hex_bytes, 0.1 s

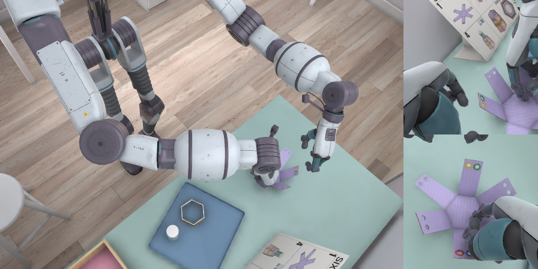R 232 1075 441, -41 82 40, 72 56 -42, 0, tips 45 96 117, 40 135 150, 7 50 80. L 422 1027 471, -16 99 1, -5 -2 100, 28, tips 24 -24 134, 24 -92 135, 9 -54 92. Base. Camera 1932, 5 88 47, 100 -6 0

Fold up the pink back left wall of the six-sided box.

802801805800800800FFF8008008008008008008008008007BC882832838789746C2E800800800800800800800800800800800800
